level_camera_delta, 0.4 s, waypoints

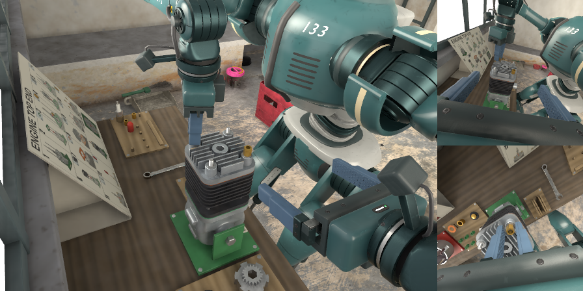R -21 368 485, -3 100 1, -12 -2 99, 21. L 131 293 298, -44 26 86, 89 0 46, 110. Base. Camera 1366, 4 63 78, 100 -6 0

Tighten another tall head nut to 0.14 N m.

R500500500503402499500 L500500500500500500500 B500500500
